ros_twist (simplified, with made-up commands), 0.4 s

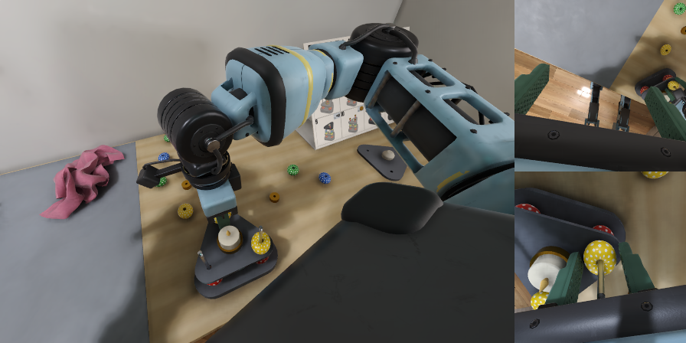R 406 -113 83, 0 0 -100, 97 -25 0, 42. L 515 185 388, 0 0 -100, 0 -100 0, 110. Base. Head -38 48. Camera 205 -48 430, 53 -41 -75, -61 -79 0

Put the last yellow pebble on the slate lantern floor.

right_twist: {linear: {x: 0.002, y: 0.011, z: 0.007}, angular: {x: 0.00, y: 0.00, z: 0.00}}
right_gripper: {position: 0.049}
left_twist: {linear: {x: 0.000, y: 0.000, z: 0.000}, angular: {x: 0.00, y: 0.00, z: 0.00}}
left_gripper: {position: 0.110}
cmd_vel: {linear: {x: 0.000, y: 0.000}, angular: {z: 0.000}}
head: {pan: 0.00, tilt: 0.00}
